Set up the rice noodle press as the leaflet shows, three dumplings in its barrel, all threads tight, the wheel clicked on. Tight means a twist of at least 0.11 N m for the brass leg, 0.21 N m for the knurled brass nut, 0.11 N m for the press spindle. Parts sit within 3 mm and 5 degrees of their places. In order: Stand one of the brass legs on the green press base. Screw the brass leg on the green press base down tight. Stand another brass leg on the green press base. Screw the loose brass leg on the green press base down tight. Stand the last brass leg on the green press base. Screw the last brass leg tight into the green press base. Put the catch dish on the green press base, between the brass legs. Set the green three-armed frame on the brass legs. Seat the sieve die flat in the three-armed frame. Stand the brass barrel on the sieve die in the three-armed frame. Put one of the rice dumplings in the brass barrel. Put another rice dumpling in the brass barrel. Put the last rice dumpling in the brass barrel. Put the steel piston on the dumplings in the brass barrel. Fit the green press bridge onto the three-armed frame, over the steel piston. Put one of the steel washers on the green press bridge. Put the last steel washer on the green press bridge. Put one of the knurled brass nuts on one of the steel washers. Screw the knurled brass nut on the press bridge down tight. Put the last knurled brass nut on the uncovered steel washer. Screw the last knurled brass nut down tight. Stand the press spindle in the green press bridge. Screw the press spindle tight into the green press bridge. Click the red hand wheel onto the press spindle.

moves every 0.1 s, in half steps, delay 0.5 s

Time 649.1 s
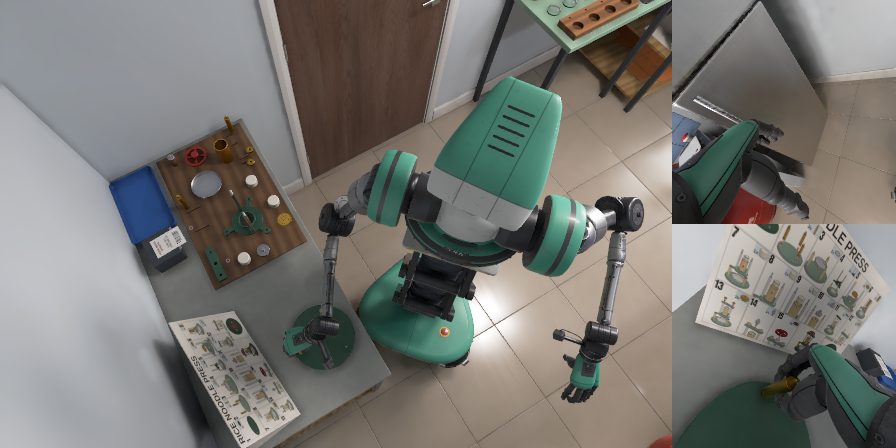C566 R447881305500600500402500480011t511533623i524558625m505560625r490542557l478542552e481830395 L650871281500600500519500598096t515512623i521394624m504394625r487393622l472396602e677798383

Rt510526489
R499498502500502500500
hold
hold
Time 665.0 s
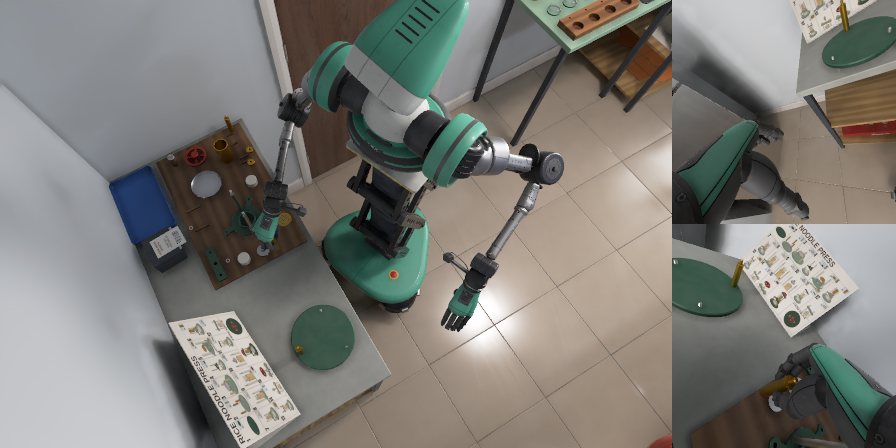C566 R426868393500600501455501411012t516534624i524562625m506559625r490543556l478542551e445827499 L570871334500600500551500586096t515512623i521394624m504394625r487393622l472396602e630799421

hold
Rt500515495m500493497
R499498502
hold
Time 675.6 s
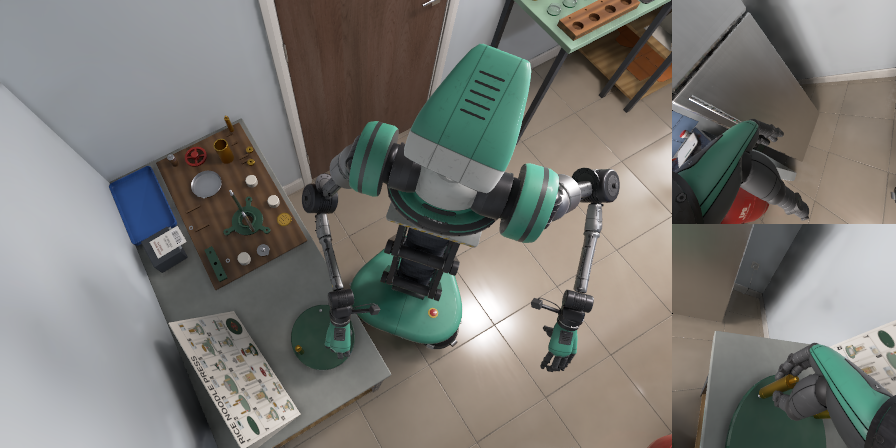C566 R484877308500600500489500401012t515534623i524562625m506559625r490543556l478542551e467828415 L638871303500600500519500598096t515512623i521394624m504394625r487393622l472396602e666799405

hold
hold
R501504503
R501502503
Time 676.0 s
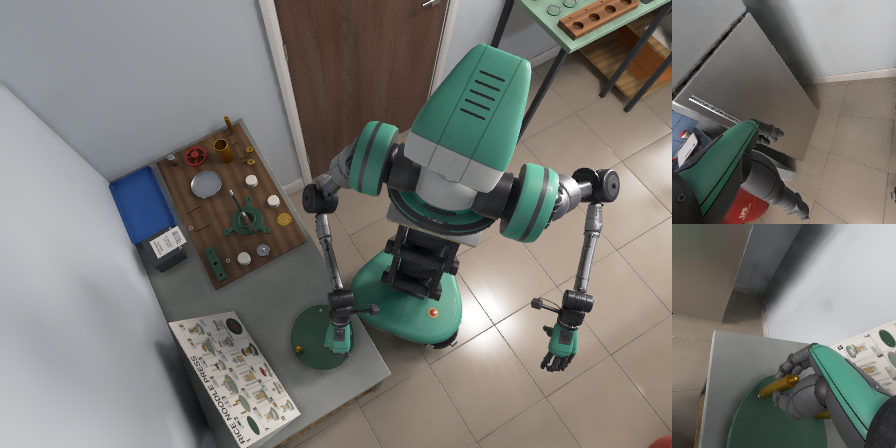C566 R484878308500600500489500401012t515534623i524562625m506559625r490543556l478542551e467828415 L638871303500600500519500598096t515512623i521394624m504394625r487393622l472396602e666799405

R501496503
R501492503
R502490501
R500490500
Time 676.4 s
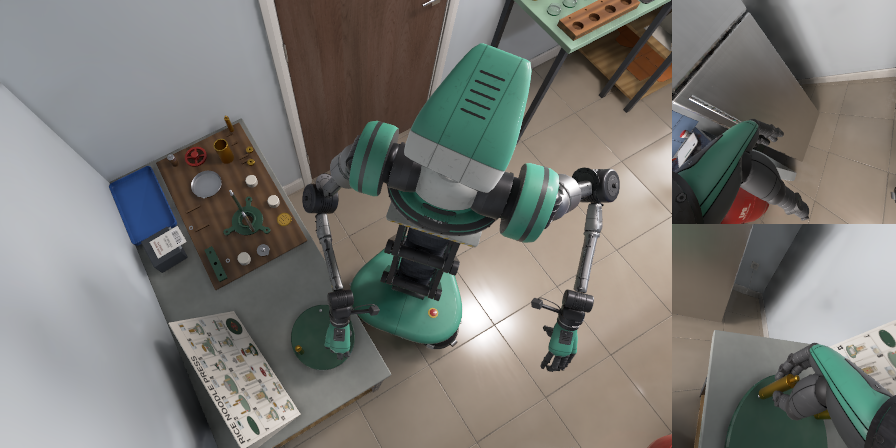C566 R484878308500600500489500401012t515534624i524562625m506559625r490543556l478542551e467829415 L638871303500600500519500598096t515512623i521394624m504394625r487393622l472396602e666799405

hold
R500496500
hold
hold
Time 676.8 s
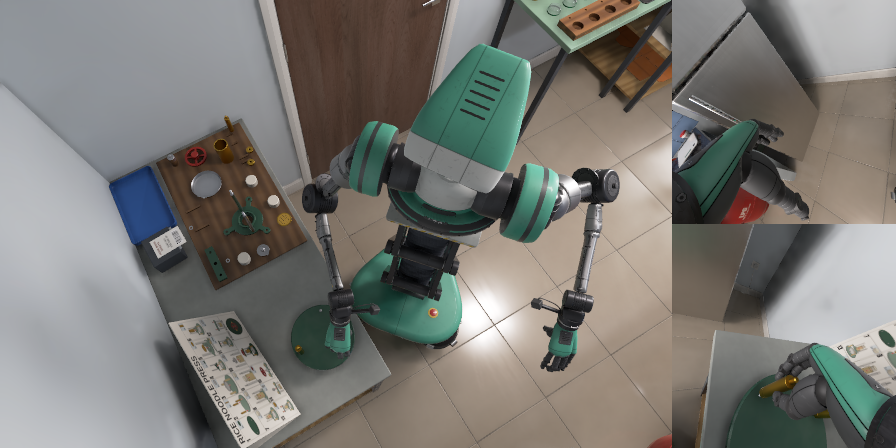C566 R484877308500600500489500401012t515534624i524562625m506559625r490543556l478542551e467828415 L638871303500600500519500598096t515512623i521394624m504394625r487393622l472396602e666799405

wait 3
R500502500
R500504500
R500506500
R500508500
R500508500
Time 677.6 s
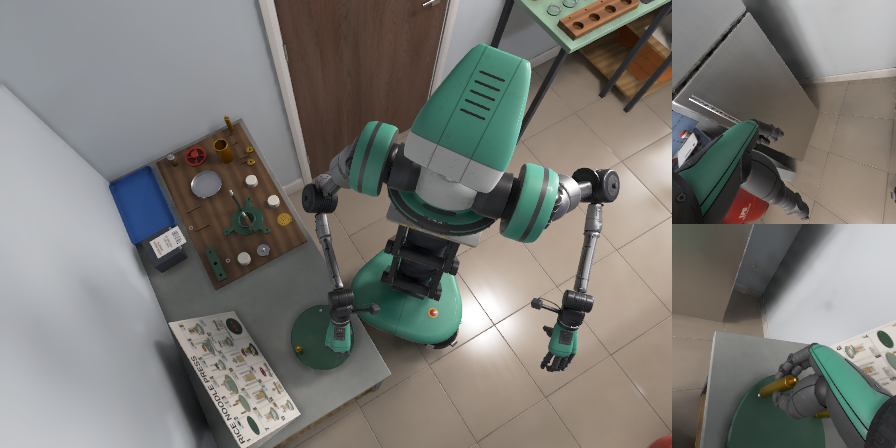C566 R484876308500600500489500401012t515534624i524562625m506559625r490543556l478542551e467828415 L638871303500600500519500598096t515512623i521394624m504394625r487393622l472396602e666799405

R500508500
R499510502
R499510502
hold
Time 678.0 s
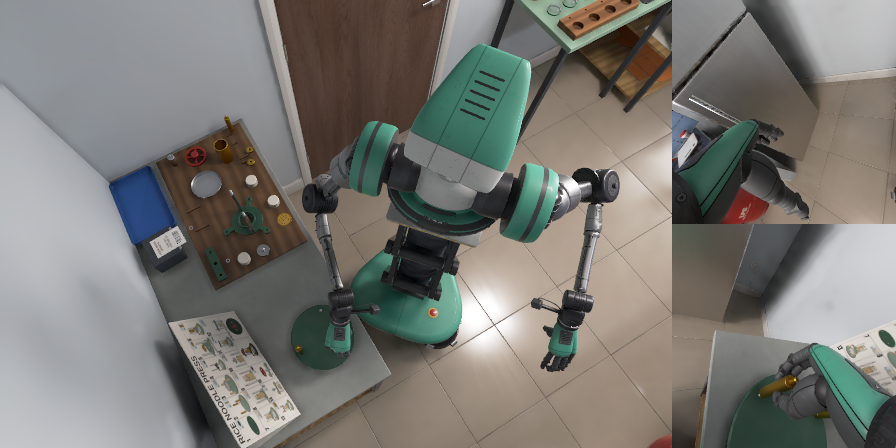C566 R484878308500600500489500401012t515534624i524562625m506559625r490543556l478542551e467829415 L638871303500600500519500598096t515512623i521394624m504394625r487393622l472396602e666799405

R499510502
hold
R500510504
hold
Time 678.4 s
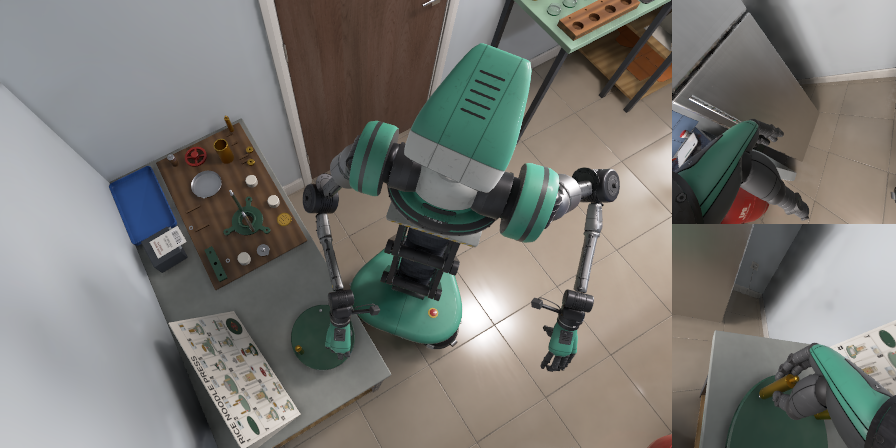C566 R484878308500600500489500401012t515534624i524561625m506559625r490543556l478542551e467829415 L639871303500600500519500598096t515512623i521394624m504394625r487393622l472396602e666799405

R498508504
R499504502
R499500502
R497496501
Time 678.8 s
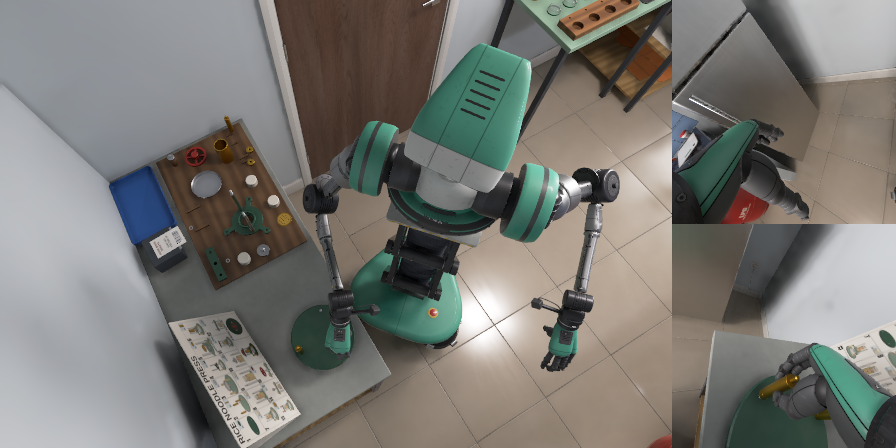C566 R484878307500600500489500401012t515534624i524561625m506559625r490543556l478542551e467829415 L639871303500600500519500598096t515512623i521394624m504394625r487393622l472396602e666799405

R497492501
R498490499
hold
hold
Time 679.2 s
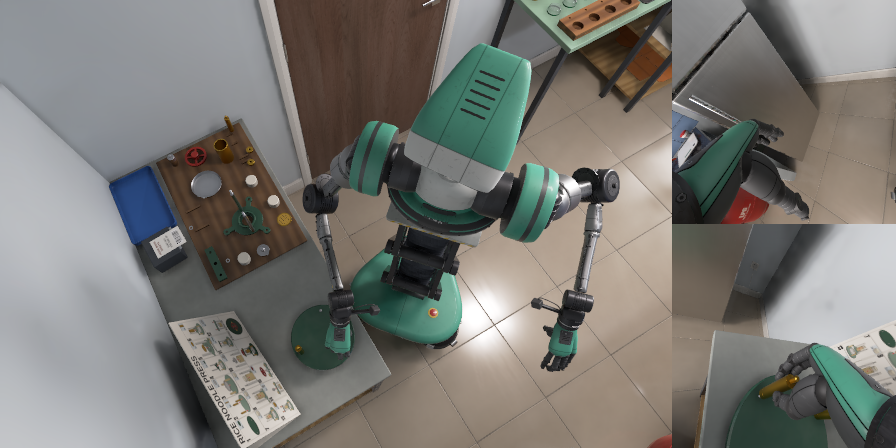C566 R484878308500600500489500401012t515534624i524561625m506559625r490543556l478542551e467829415 L638871303500600500519500598096t515512623i521394624m504394625r487393622l472396602e666799405

hold
hold
hold
hold
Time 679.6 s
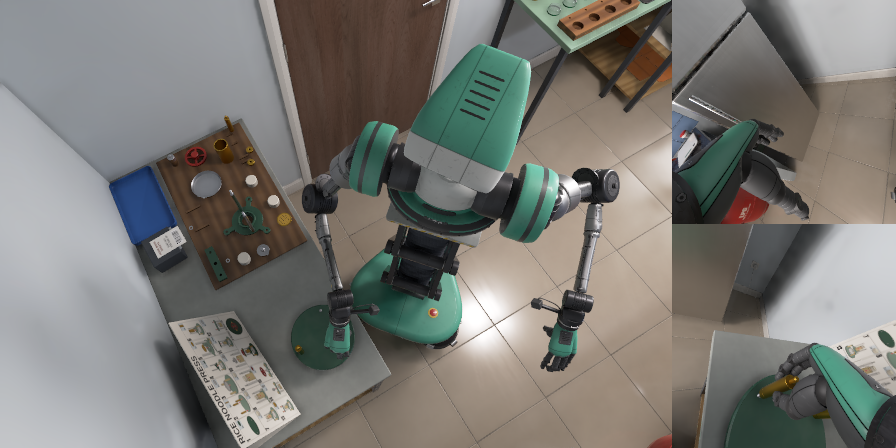C566 R484877308500600500489500401012t515533624i524561625m506559625r490543556l478542551e467828415 L638871303500600500519500598096t515512623i521394624m504394625r487393622l472396602e666799405

hold
R504500502
R506502500
R504504500
R501506498
R501506498
R500508500
R499510502
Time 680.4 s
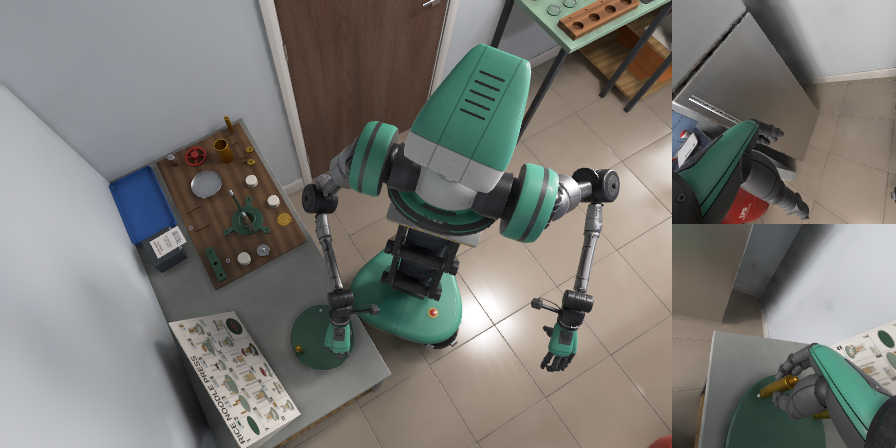C566 R484877308500600500489500401012t515533624i524561625m506559625r490543556l478542551e467829415 L638871303500600500519500598096t515512623i521394624m504394625r487393622l472396602e666799405

hold
R499510502i498490497m500494498
hold
hold
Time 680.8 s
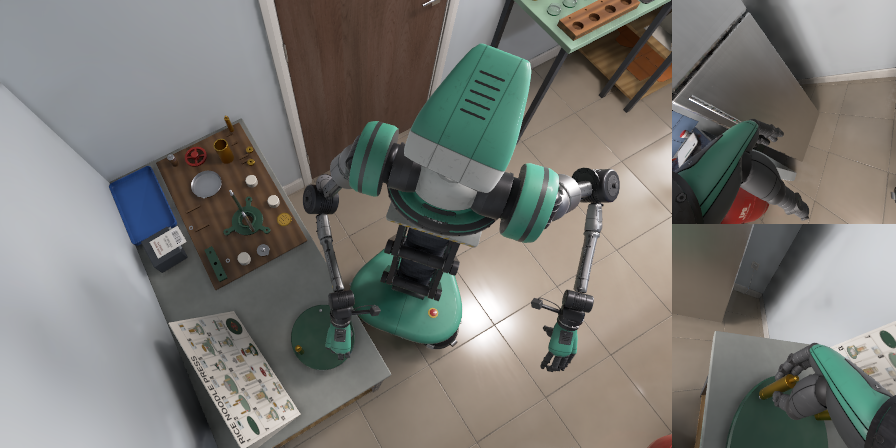C566 R485878307500600500489500401012t515534624i524561625m506559625r490543556l478542551e467829415 L638871303500600500519500598096t515512623i521394624m504394625r487393622l472396602e666799405

hold
R498506504
R498504504
R498500504
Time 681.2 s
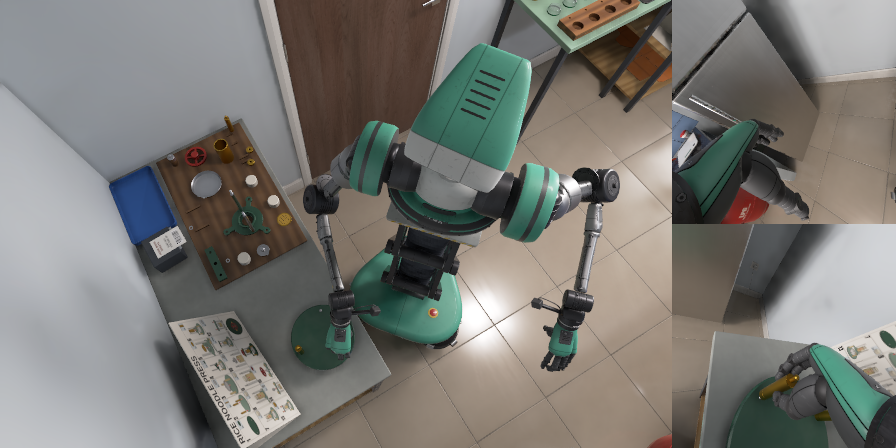C566 R485878307500600500489500401012t515534624i524561625m506559625r490543556l478542551e467829414 L639871303500600500519500598096t515512623i521394624m504394625r487393622l472396602e666799405

R498494504
R498492504
R499492502
R500494500
hold
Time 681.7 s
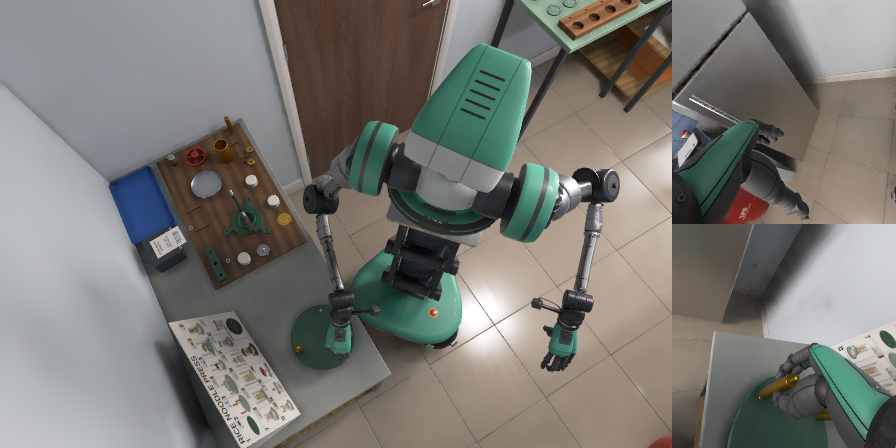C566 R484878307500600500489500401012t515534624i524561625m506559625r490543556l478542551e467829415 L638871303500600500519500598096t515512623i521394624m504394625r487393622l472396602e666799405

hold
hold
hold
hold
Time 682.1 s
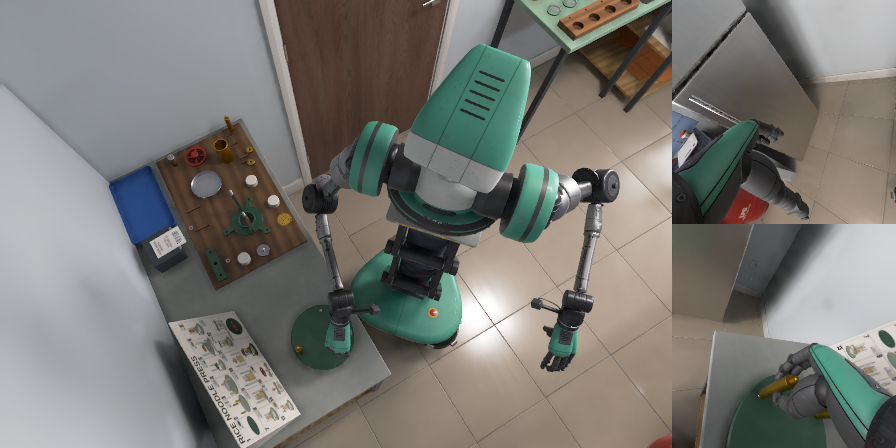C566 R484877308500600500489500401012t515533624i524561625m506559625r490543556l478542551e467828415 L638871303500600500519500598096t515512623i521394624m504394625r487393622l472396602e666799405

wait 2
R499500502
R499504502
R498506499
R498506499
R498504499
R499506502
R501508503
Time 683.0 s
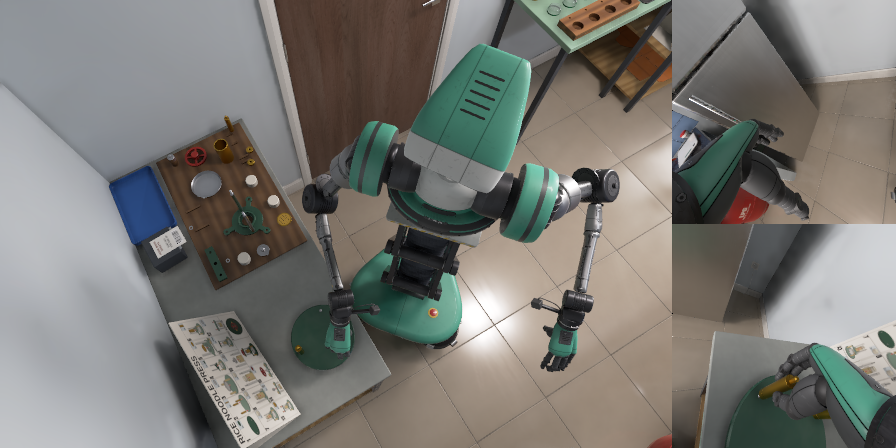C566 R484877308500600500489500401012t515533624i524561625m506559625r490543556l478542551e467828415 L638871303500600500519500598096t515512623i521394624m504394625r487393622l472396602e666799405

hold
hold
R501504503
R502500501
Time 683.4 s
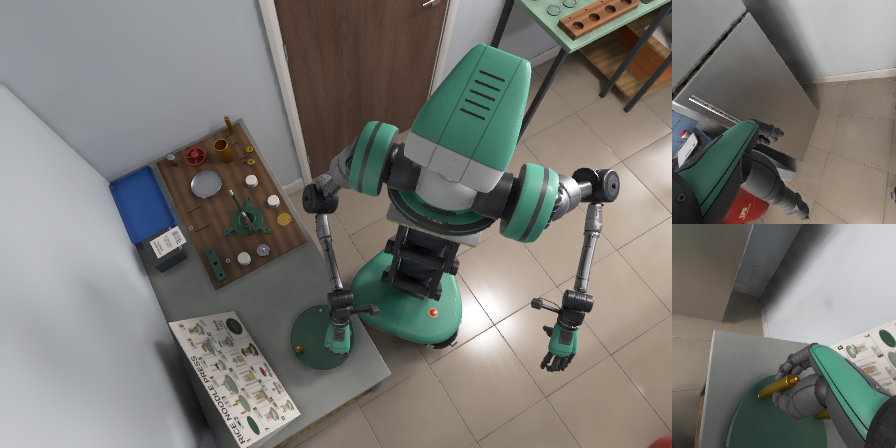C566 R484878307500600500489500401012t515533624i524561625m506559625r490543556l478542551e467829415 L638871303500600500519500598096t515512623i521394624m504394625r487393622l472396602e666799405

R500496500
R500492500
R501490498
R501490498
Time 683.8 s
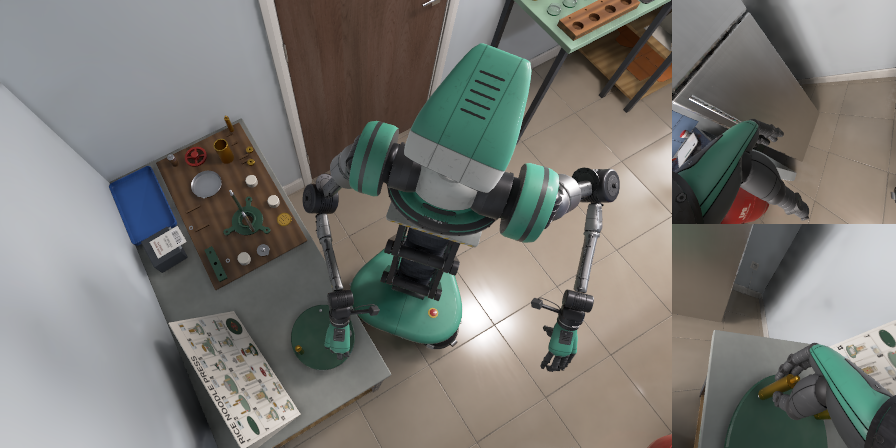C566 R484878308500600500489500401012t515533624i524561625m506559625r490543556l478542551e467829415 L638871303500600500519500598096t515512623i521394624m504394625r487393622l472396602e666799405

hold
R500496500
hold
hold
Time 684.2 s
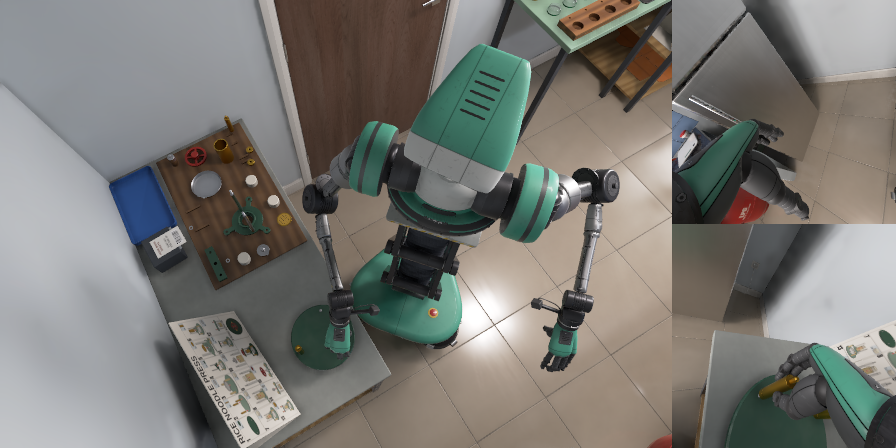C566 R484877308500600500489500401012t515533624i524561625m506559625r490543556l478542551e467829415 L638871303500600500519500598096t515512623i521394624m504394625r487393622l472396602e666799405

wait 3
R501500503
hold
R501502503
R499504502
R500506500
R498506499
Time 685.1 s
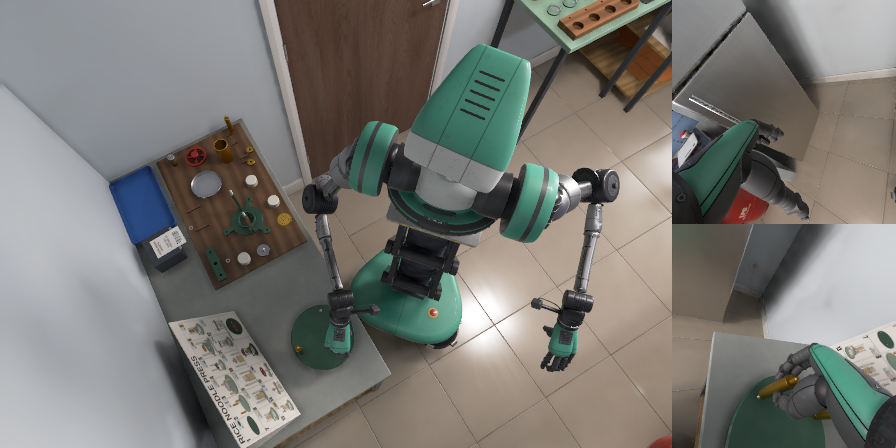C566 R484877307500600500489500401012t515533624i524561625m506559625r490543556l478542551e467828415 L638871303500600500519500598096t515512623i521394624m504394625r487393622l472396602e666799405

R500506500
hold
hold
R500500500
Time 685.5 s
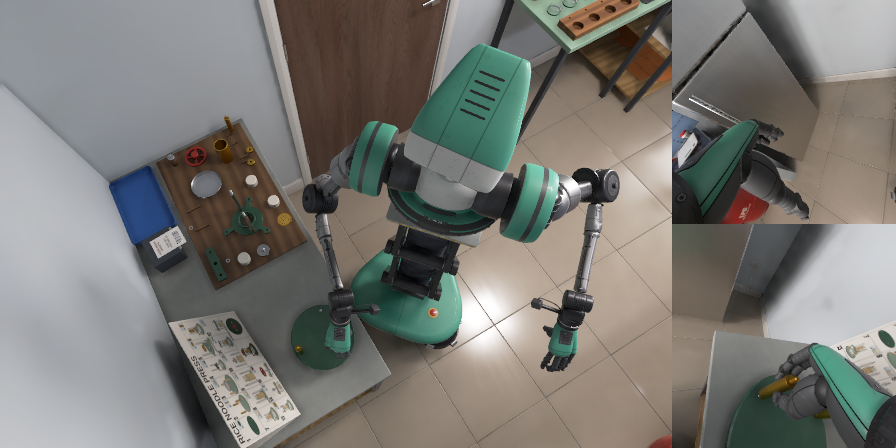C566 R484878308500600500489500401012t515533624i524561625m506559625r490543556l478542551e467829415 L638871303500600500519500598096t515512623i521394624m504394625r487393622l472396602e666799405

hold
R500498500
hold
R500500500
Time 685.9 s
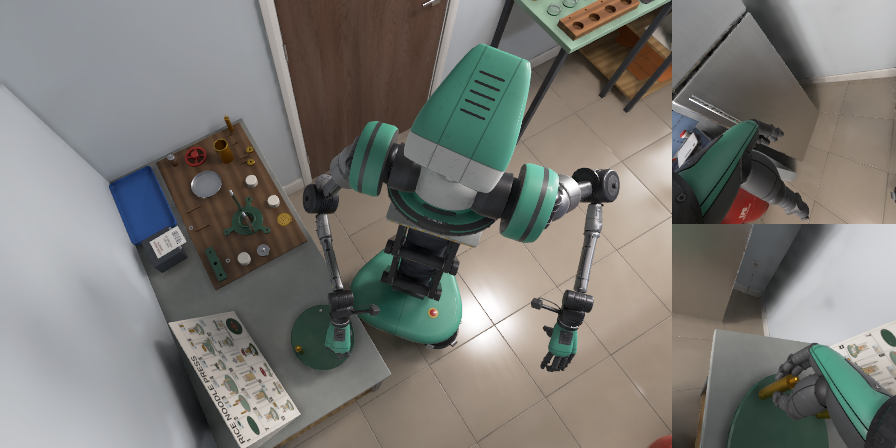C566 R484879308500600500489500401012t515533624i524561625m506559625r490543556l478542551e467829415 L638871303500600500519500598096t515512623i521394624m504394625r487393622l472396602e666799405

R500502500500508500500t502514496i499492497m500495498
R504502502500542500500
R504500500499580502500
R504500500498600504500e604540474
R503500497499604502500t504515495i499495498m500498499e587524452
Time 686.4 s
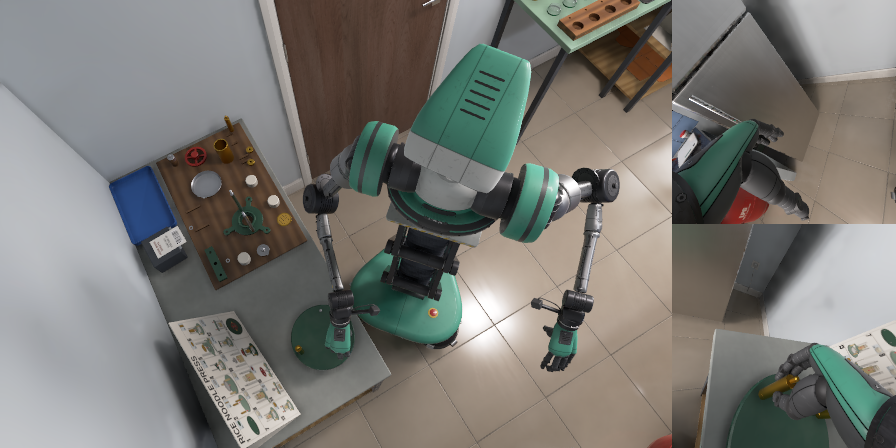C566 R484879308500600500489500401012t515533624i524561625m506559625r490543556l478542551e467829415 L638871303500600500519500598096t515512623i521394624m504394625r487393622l472396602e666799405

R503500497499606502500t505515495e544506430
R503498497501606503500e511490411
R499498497501606503500m500496498e523488408
R499498497499598502500t505510497i499496499m500496499
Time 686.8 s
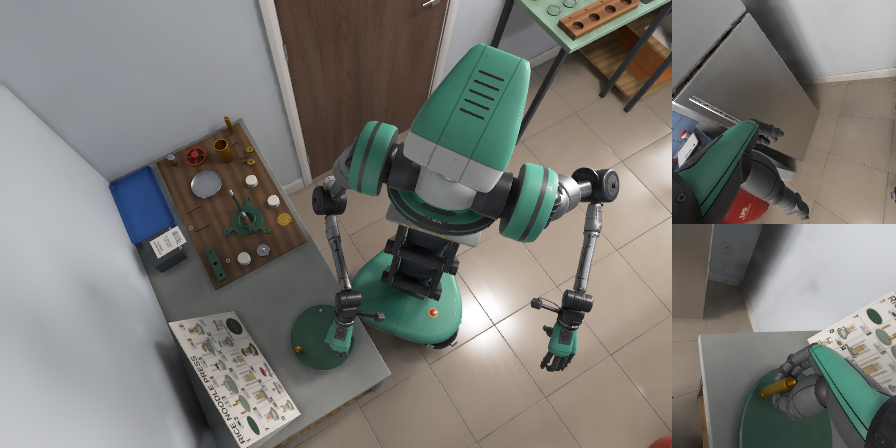C566 R484880309501600500451501413012t513531624i524559624m506557625r490543556l478542551e482835413 L638871303500600500519500598096t515512623i521394624m504394625r487393622l472396602e666799405

R502498496499560502500t501504499i500499500m500499500
R502498496501512503500t499500500i500501500m500501500
R499500497502456501500t500499500i500501500m500501500
R498500499501414498500t500498500i500502500m500502500e429502561
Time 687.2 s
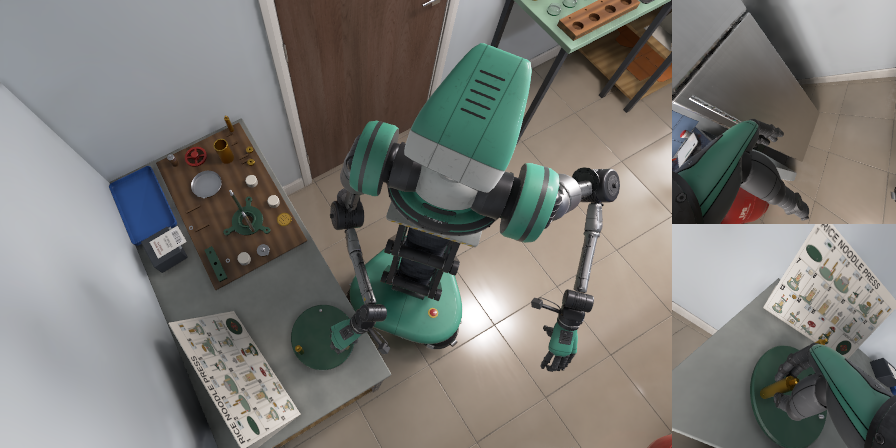C566 R485880309501600500404501474012t513533624i524560624m506559625r490543556l478542551e490835397 L638871303500600500519500598096t515512623i521394624m504394625r487393622l472396602e666799405

R499500502501396498500t501498500i500503500m500502500
R499500502501392498500t500497500i500503500m500503500
R499500502501392498500i500501500e399468560
R499500502501392498500m500503500r500500501l500500501
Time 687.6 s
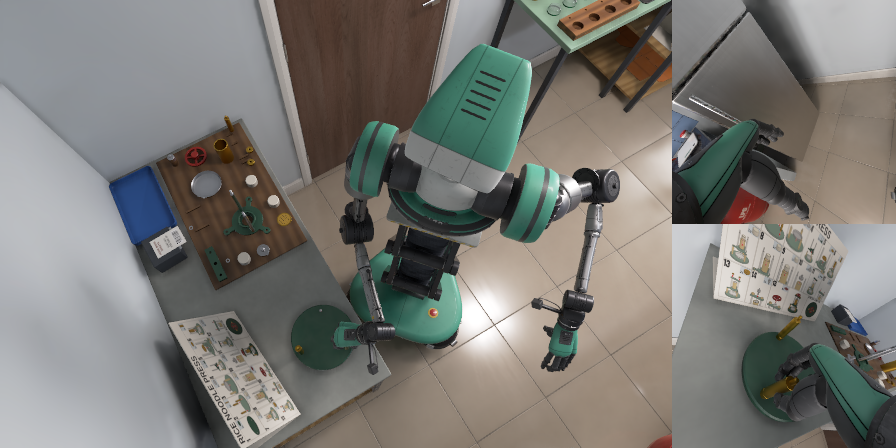C566 R485880309499600500400499503014t512532624i524561625m506561626r490543556l478542551e492835394 L639871303500600500519500598096t515512623i521394624m504394625r487393622l472396602e666799405

R499500502501392498500t501499500i500501500r500498504l500498504
R496498500501394498500t502500500r500499503l500499503
R496498500502396496500i500502500r500498506l501498505
R494498500500402496500i500501501l500500503
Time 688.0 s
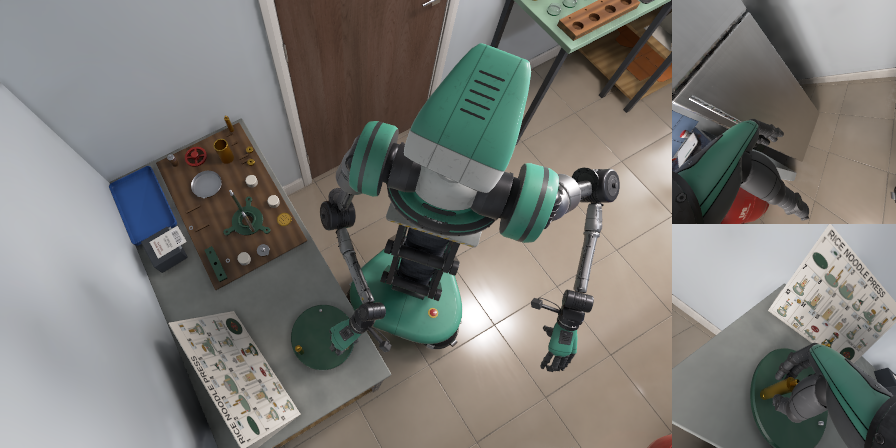C566 R485880308500600500426500433021t513528624i524564625m506563626r490543556l478542551e472831408 L638871303500600500519500598096t515512623i521394624m504394625r487393622l472396602e666799405

R492496499500408496500t501500500i500501501r500500504l500500503
R492496499501414498500m500501499r500500502l500500502e464450457
R493498497501414498500r500500502
R494498498501408498500r500500502l501500501
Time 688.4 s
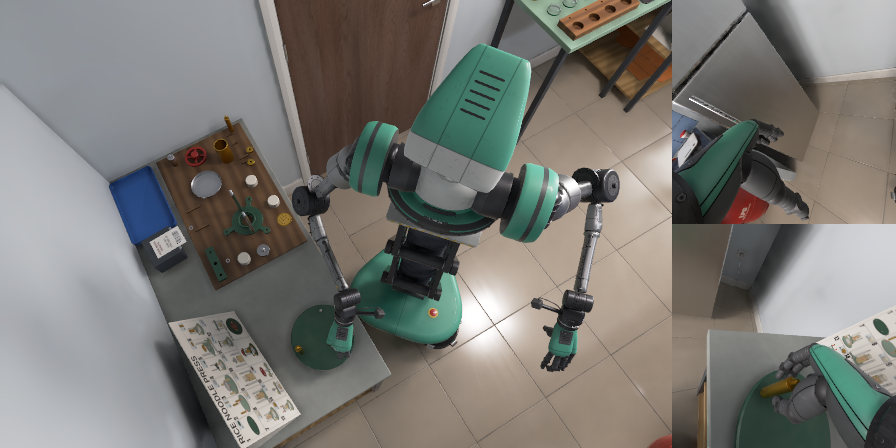C566 R485880309498600501498501400023t514527624i524565625m506566626r490541559l478540554e454818411 L638871303500600500519500598096t515512623i521394624m504394625r487393622l472396602e666799405

R501498498502402496500r500500502l501500501
R501498498502398496500
R501498498503394499500
R501498498503392499500l500499501
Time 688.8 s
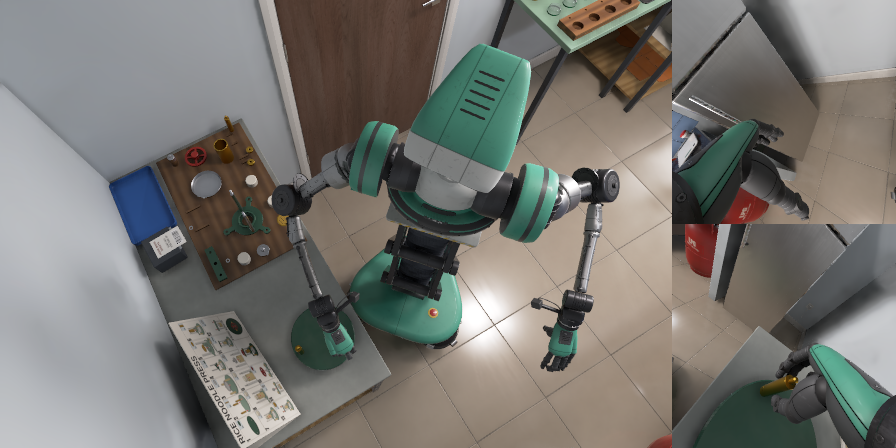C566 R485880309498600501562502422024t515527624i524566626m506566625r490541564l478540558e446809402 L638871303500600500519500598096t515512623i521394624m504394625r487393622l472396602e666799405

R500496500503392499500
R502496501503392499500e560470403
R500496500502402501500t500503500i500496499m500498500
R498494499502442501500t500505500i500494500m500492500
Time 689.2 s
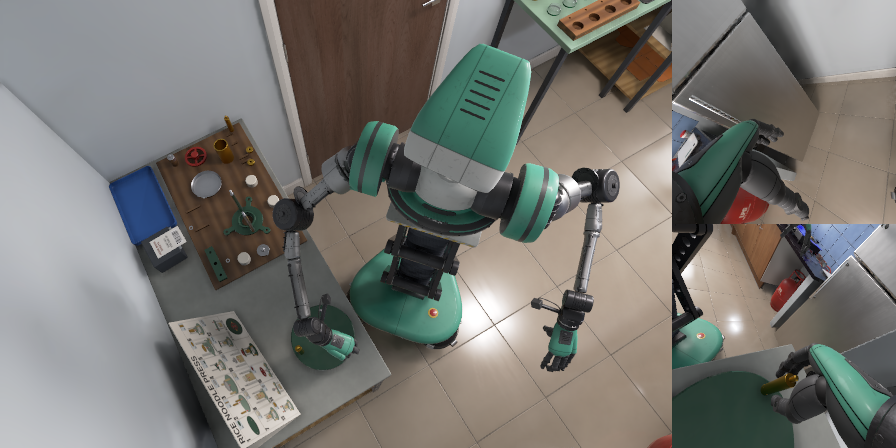C566 R485880309499600500599501485025t515527624i524567626m506567625r490541566l479540559e452809386 L638871303500600500519500598096t515512623i521394624m504394625r487393622l472396602e666799405

R500498500504484502500m500491500
R497498501501504503500t500504500i500495500m500501500
R496500500499518502500t500504500i499500499
R496502498500554500500t500504500
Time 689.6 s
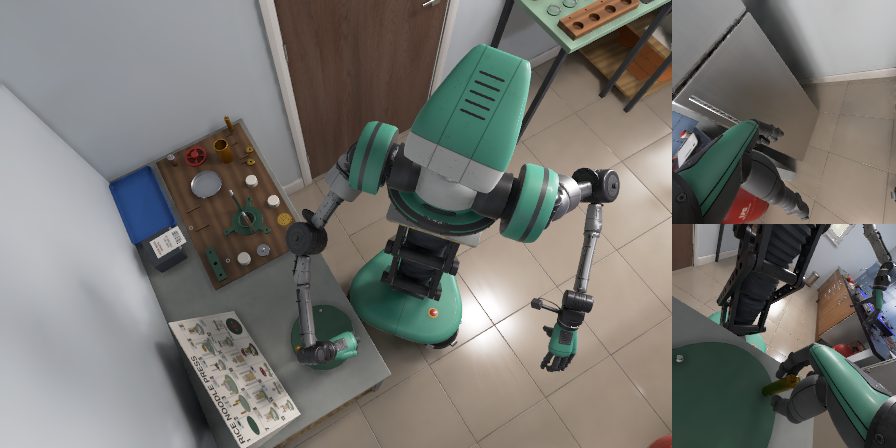C566 R485880309501600499580500560024t515527624i524566626m506567625r490540566l478539560e464804367 L638871303500600500519500598096t515512623i521394624m504394625r487393622l472396602e666798405

R498502499500590500500t500502499i499497499m500496499e445514566
R498500499498604499500t501506498i499493499m500493499r500500498l501501498
R498498499498606499500t501510496i499490498m500491498r500500497
R496498498498608499500t501511496i498490497m500492497l501501497
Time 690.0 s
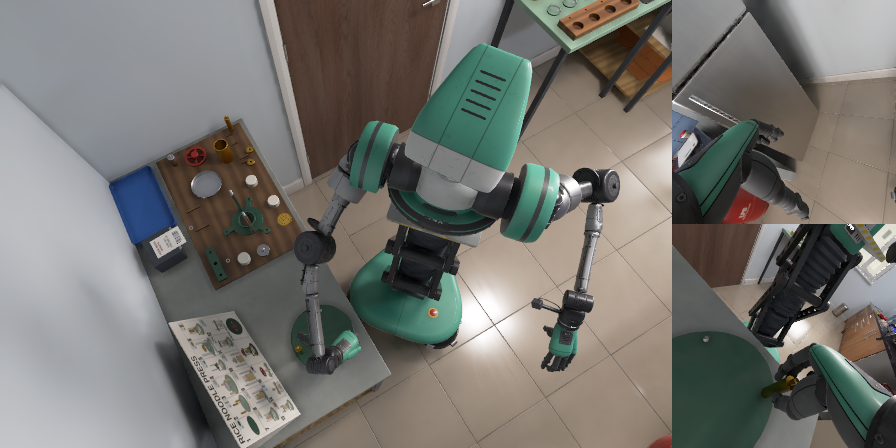C566 R485879309500600500571500570015t515532624i524561626m506564626r490540566l478539560e464804366 L639871303500600500519500598096t515512623i521394624m504394625r487393622l472396602e666798405

R497500497496606500500t501511496r500500497
R495500496496602500500r500500497l500500498
R495498496497598501500l500500498
R495498496497592501500m500494498r500500497l500500498
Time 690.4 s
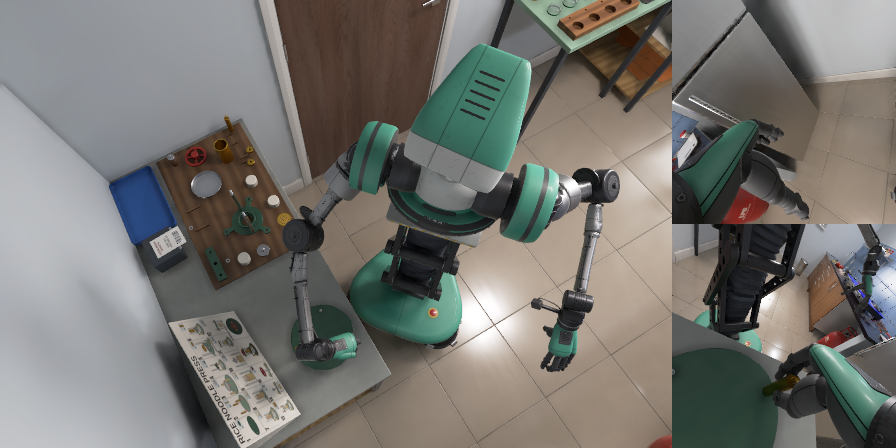C566 R485880309499600501599501513013t515535624i524562626m506564626r490541565l479539559e453807383 L638871303500600500519500598096t515512623i521394624m504394625r487393622l472396602e666798405

R497500497496584500500l500501498
R497500497497582501500
R499500497499586502500t500512496r500501497l500501498
R499500497497592501500
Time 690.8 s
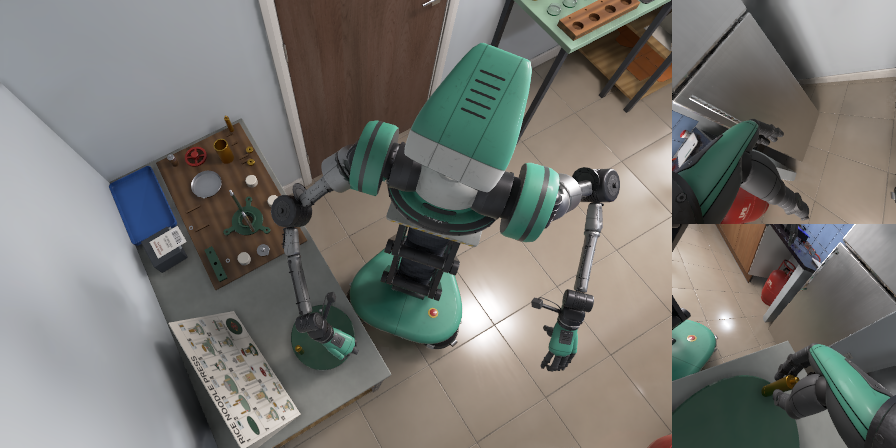C566 R486880309499600502579501439012t516535623i524561626m506563625r490540562l479540556e446807400 L639871303500600500519500598096t515512623i521394624m504394625r487393622l472396602e666798405

R499500497497598501500
R497500497498604504500r500501498l500501498
R498500495500606504500
R497500497500608504500
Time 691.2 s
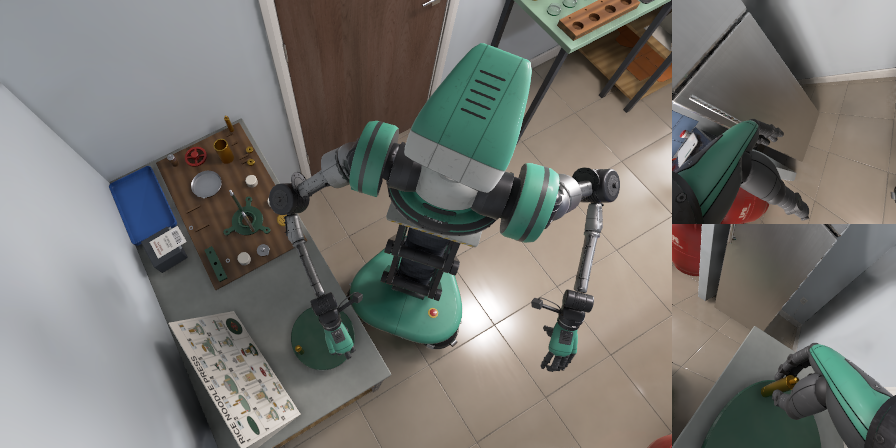C566 R486880309500600502526501404012t516534624i524561625m506562625r490540559l478541554e448812408 L639871303500600500519500598096t515512623i521394624m504394625r487393622l472396602e666798405

R497500497501608503500
R496500498501606503500e593528432
R496500498501606503500t500513496i499494498m500497498r499501500
R498498499500600504500
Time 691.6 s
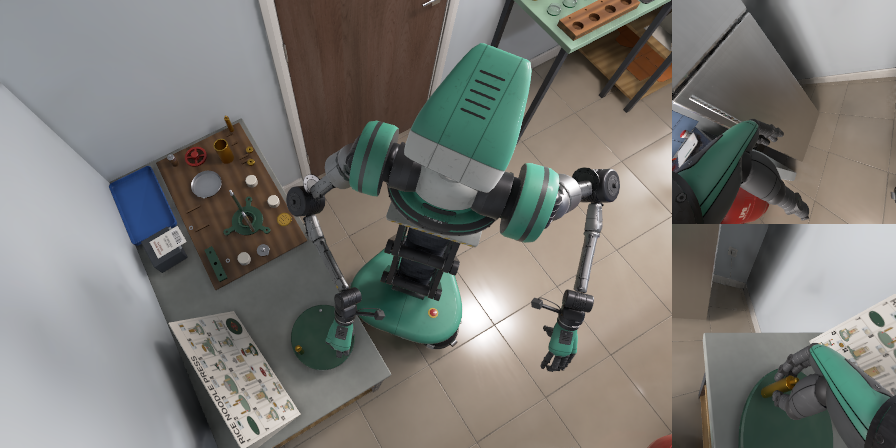C566 R485880309501600500453500412012t516534624i524560625m506562625r490542556l478542551e464826408 L639871303500600500519500598096t515512623i521394624m504394625r487393622l472396602e666798405

R499498502501562503500
R499500502502522501500t502514496i499495499m500497499r500501500
hold
hold
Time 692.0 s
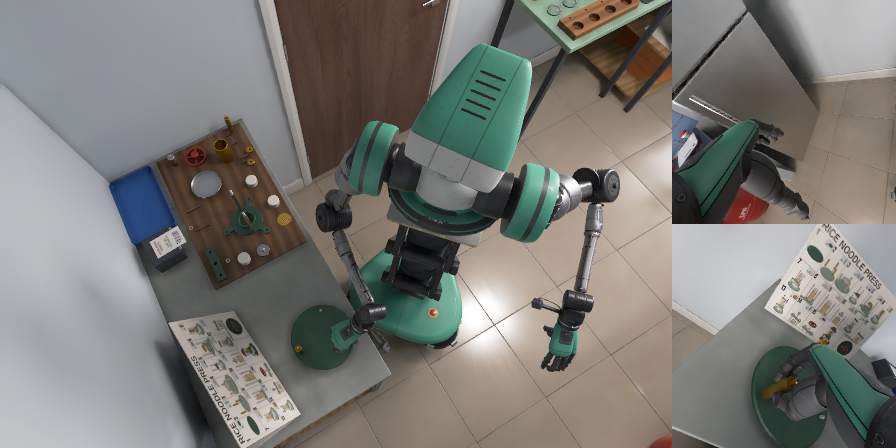C566 R485880308501600500404501473012t515533624i524559625m506561625r490542556l478542551e484833396 L639871303500600500519500598096t515512623i521394624m504394625r487393622l472396602e666798405

R497500501502496501500t502511497i499496499
R497500501502488501500t500504499i500499499m500499499
R497500501503452499500t499500500i500501500m500501500e457502532
R497500501503412499500t499499500i500502500m500502500
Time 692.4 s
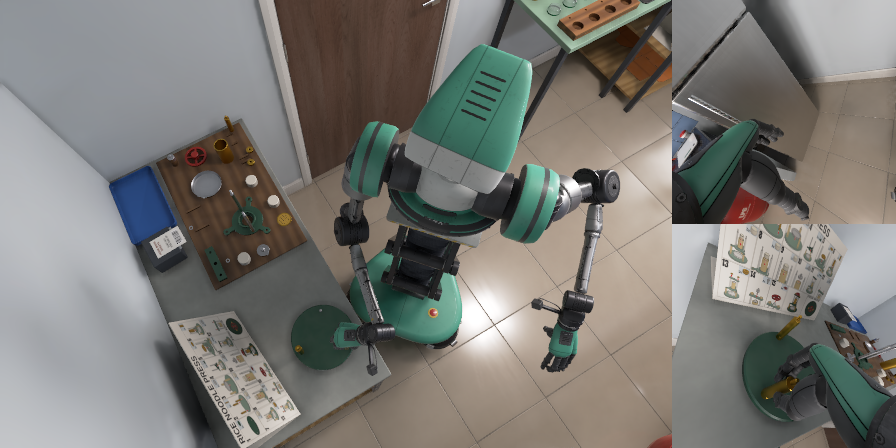C566 R485880308500600500401500511012t514533624i524559625m506562625r490543556l478542551e491833390 L639871302500600500519500598096t515512623i521394624m504394625r487393622l472396602e666798405

R499502502503394499500t499499499i500502500m500503500
R500502504501390498500t499499499i500503500m500503500e403474568
R501502503502390496500t500499499i500503500m500503500
R502500501502390496500t500499500m500501500
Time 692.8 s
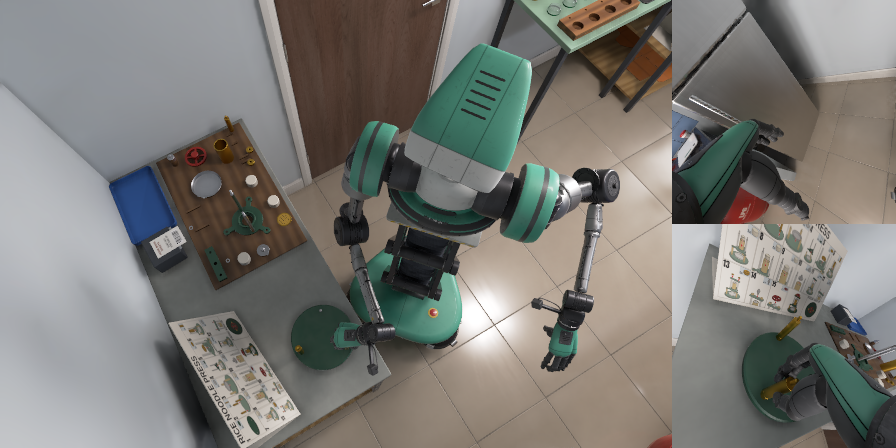C566 R485880308500600500400500504014t514532624i524559625m506562625r490543556l478542551e487833393 L639871302500600500519500598096t515512623i521394624m504394625r487393622l472396602e666799405

R502500501501390498500
R501500503501392498500i500503500r500498502l501499502
R499498502502396496500t501500500r500499503l500499503
R497498501502402496500m500501500r500498507l501498506
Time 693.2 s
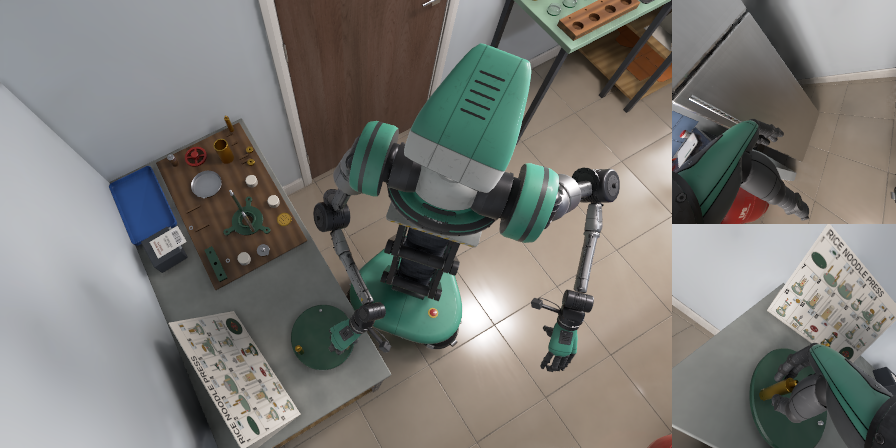C566 R484880309499600500426499433020t514528624i524561625m506565625r490543556l478542551e468828406 L638871303500600500520500598096t515512623i521394624m504394625r487393622l472396602e666798405

R496498498500410496500r500500505l500499503e450434464
R494498498499416497500r500499502
R493498497501418498500r500500502l500500502
R498498499501412498500i499500500r500500502
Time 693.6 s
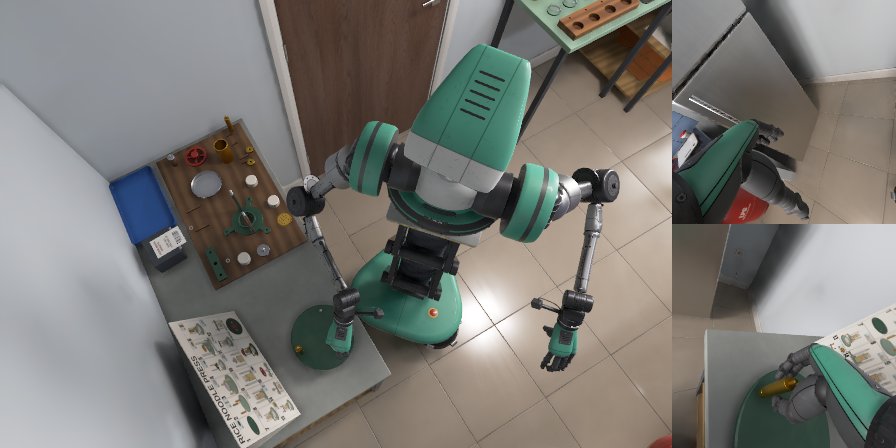C566 R485880309498600501497501400023t514527624i524564625m506566625r490542557l478542552e451816410 L638871303500600500519500598096t515512623i521394624m504394625r487393622l472396602e666799405

R503498499502406496500m500500501r500500502
R503498499502400496500r500500502l500500502
R501498498501394498500
R503498499501392498500r500499501l501500501
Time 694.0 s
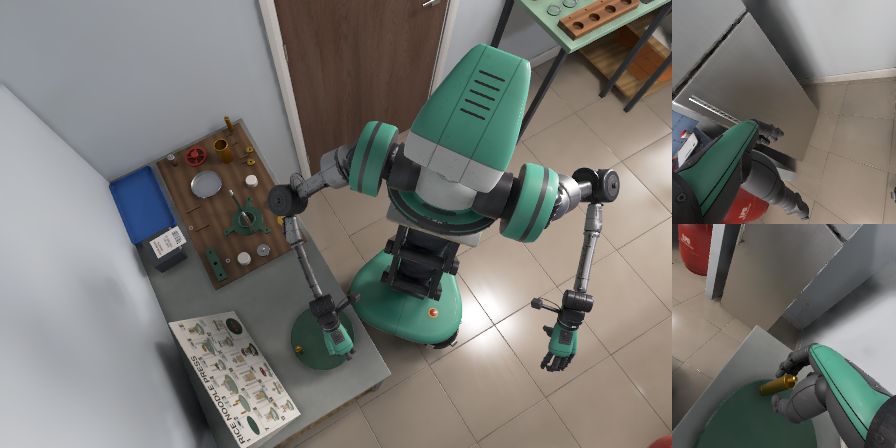C566 R485880309498600501560502420024t515528624i524566625m506566625r490541562l478540555e444806401 L638871303500600500519500598096t515512623i521394624m504394625r487393622l472396602e666799405

R503498499503392499500i500497500r500499501l501499501
R503498499503390499500
R501496498503394499500i500498500e564470409
R500494500502428501500t500506501i500494500
